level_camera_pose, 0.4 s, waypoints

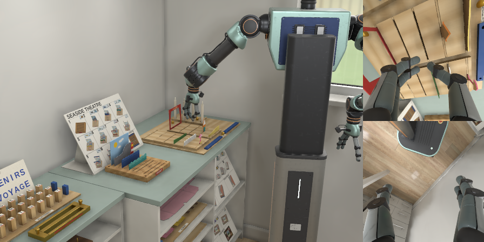R 793 812 1945, 0 100 0, -22 0 98, 126, tips 0 -75 146, 12 74 147, -12 74 147. L 56 771 2338, -7 100 7, 67 10 -74, 14, tips 0 16 145, 12 -15 146, -12 -15 147. Base. Camera 882, 0 32 95, 100 0 0
R698703736500600500478500598126t500500500i500500500m500500500 L514693835493600507567510426014t500500500i500500500m500500500 B500500500

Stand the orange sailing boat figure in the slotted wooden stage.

R698703736500600500478500597126 L516692835493600507568510428023t500507500i500493500m500493500
